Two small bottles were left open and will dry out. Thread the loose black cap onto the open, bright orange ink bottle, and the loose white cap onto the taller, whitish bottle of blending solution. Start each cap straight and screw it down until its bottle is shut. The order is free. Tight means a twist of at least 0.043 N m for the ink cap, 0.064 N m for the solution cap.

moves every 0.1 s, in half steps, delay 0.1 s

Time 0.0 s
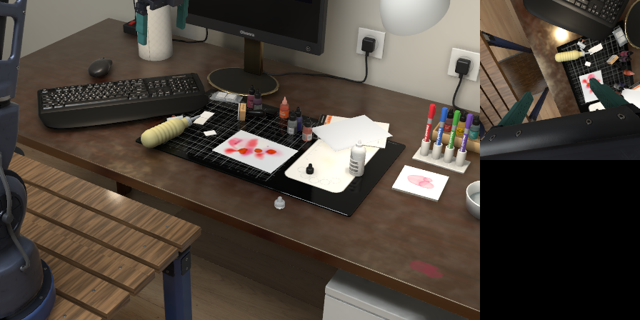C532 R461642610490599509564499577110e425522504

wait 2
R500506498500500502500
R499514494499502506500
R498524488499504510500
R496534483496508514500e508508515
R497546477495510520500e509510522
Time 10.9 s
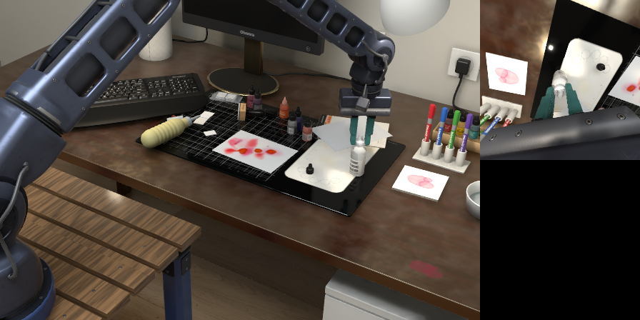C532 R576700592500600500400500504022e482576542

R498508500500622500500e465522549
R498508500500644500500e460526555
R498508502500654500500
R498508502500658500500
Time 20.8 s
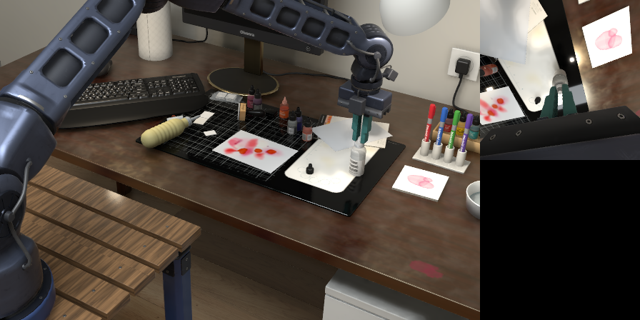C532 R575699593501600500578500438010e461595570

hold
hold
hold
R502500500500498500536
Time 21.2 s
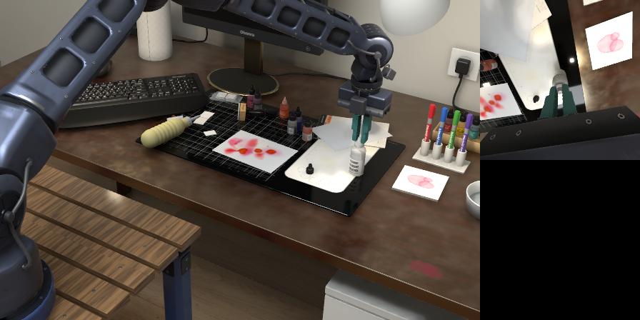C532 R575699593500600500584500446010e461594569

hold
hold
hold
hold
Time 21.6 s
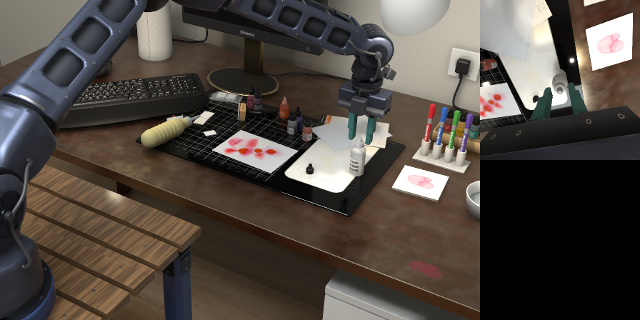C532 R576699593500600500584500446042e462594569

hold
R500496500
R500486500
R496472499500498498500
R484450500503490494500e468462495
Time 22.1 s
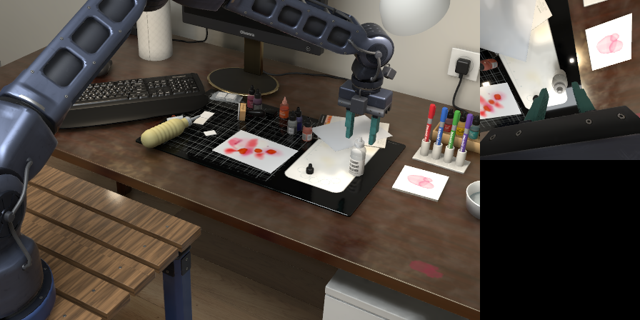C532 R576698593500600500584500446046e461594569

R461440503507480491500e444436494
R422452505510464485500
R388482504510452485500
R370518502501446494500
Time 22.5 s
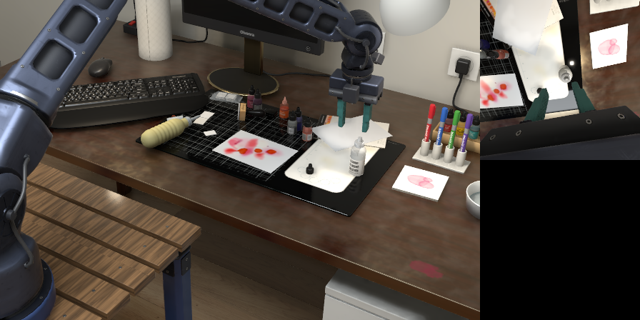C532 R569690593505600504590497457046e454586568

R377548498491448505500
R408568497486456510500e468504514
R442574496486468512500
R472564498491480509500
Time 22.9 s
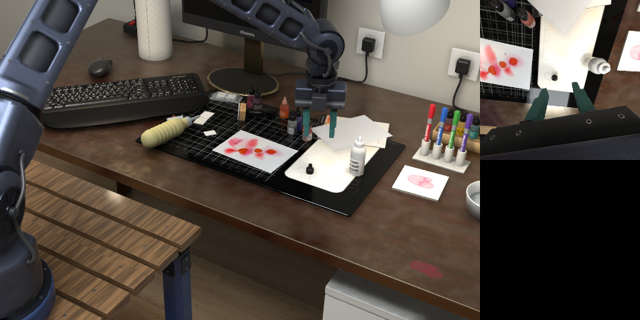C532 R550697593503600503599497484046e442576567

R488548498495488505500
hold
R498512500
hold
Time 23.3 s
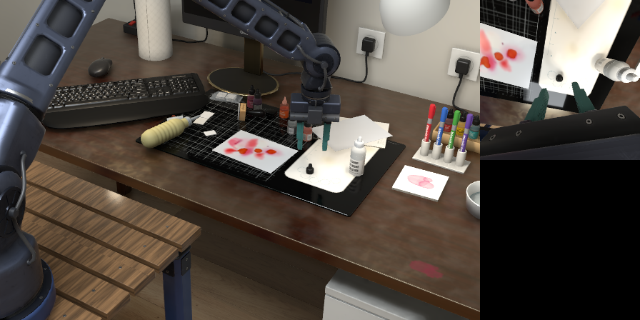C532 R548705593500600500600500491046e443581569

hold
hold
R500506500
R500514500
R500528500
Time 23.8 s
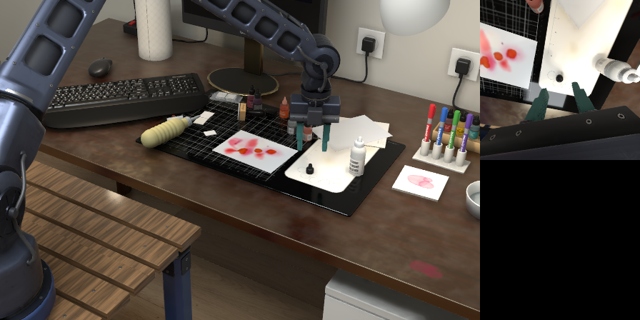C532 R548705593500600500600500491046e444581569

R500540500
R500552500
R500558500e514534514
R500556500e512534514
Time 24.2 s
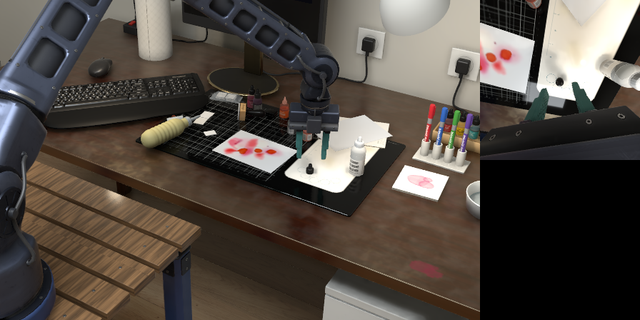C532 R548712593500600500600500491046e445583570

R500550500e510532514
R500536500
R500526500
hold
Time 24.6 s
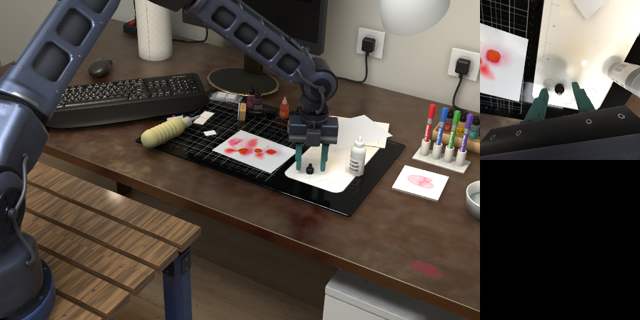C532 R548720593500600500600500491046e447589572

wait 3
R500500500500500500460
R500500500500500500460
R500500500500500500460
hold
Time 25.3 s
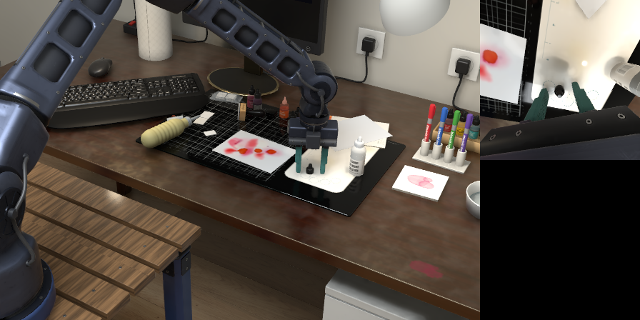C532 R548721593500600500600500491046e448590573

R500498500500500500460
R500498500500500500479
hold
R500500500
R500492500
R500476500500498500500
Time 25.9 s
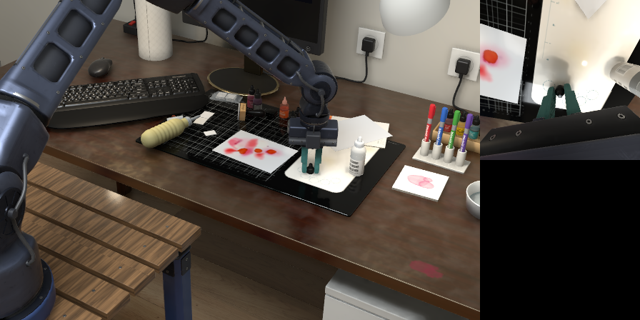C532 R548721593500600500600500491018e448589573

R500450502500480500500
R499420504500448500500
R496404516500414500500e496426459
R493398533500386500500e499426453
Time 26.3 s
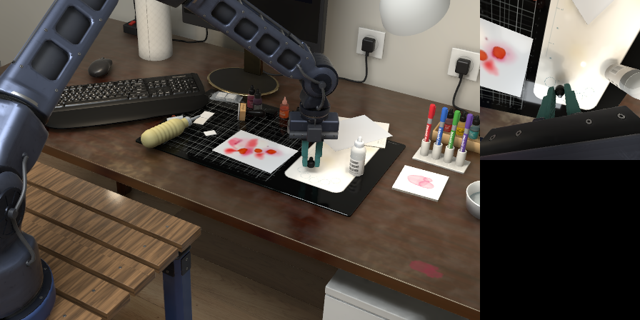C532 R548715593500600500600500501018e447585570

R490416557500370502500
R487442575498362502500
R488468585498360500500
R485484591500360500500e527494484
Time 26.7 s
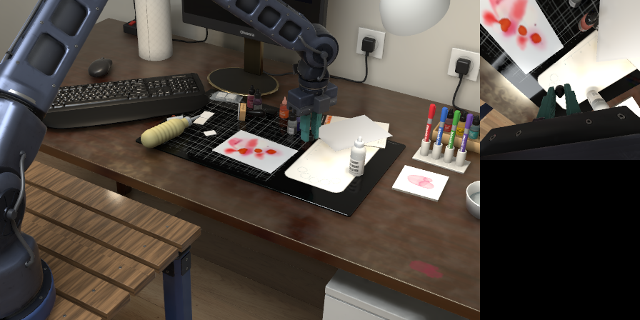C532 R547701600500600500578500563018e448574563

R485496591502362500500e530502488
R485500589502362500500e534508491
R486502587500360500500e538510489
R486500585500360500500e540514492
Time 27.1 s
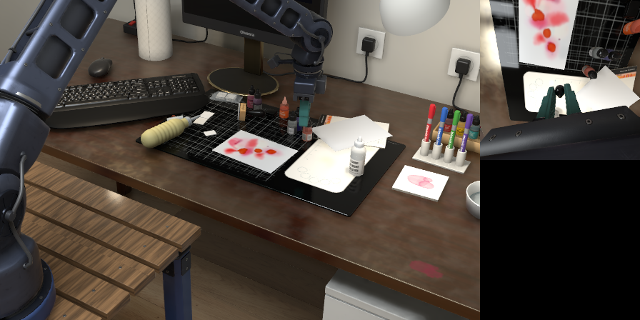C532 R544699615500600500512500599018e452574561

R484500587500360500500e539520494
R486502587500360500500e541524496
R485502591500360500500e541530498
R485502593500360500500e542538502
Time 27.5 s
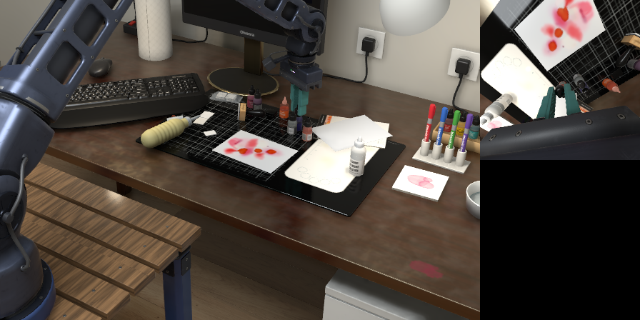C532 R542699629500600500438500579018e458577560

R482500596500360500500e539546508
R481502602500362500500e538556514
R483500605502372500500e534564519
R483502603502388500500
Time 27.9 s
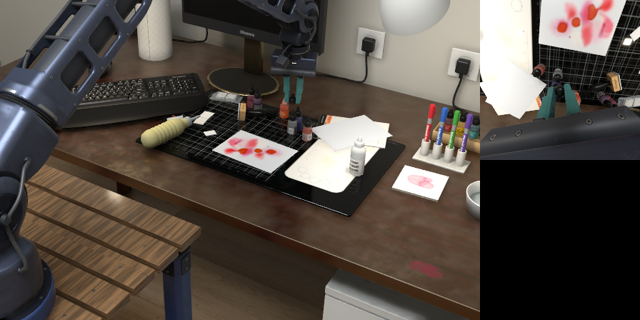C532 R539699644500600500401500512018e465584561

R485502591502414500500
R488502571500444500500
R493502548500470500500
R496500526
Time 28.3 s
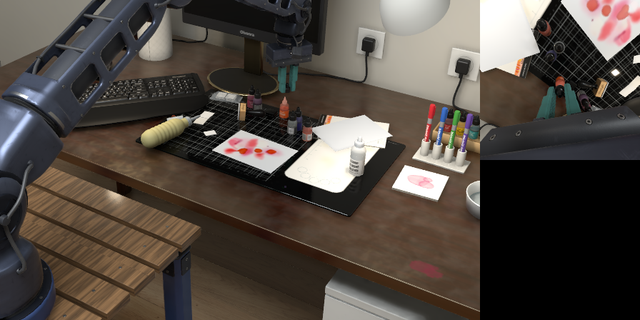C532 R537700659500600500408500460018e469594565

hold
hold
hold
R498506500
R498512498
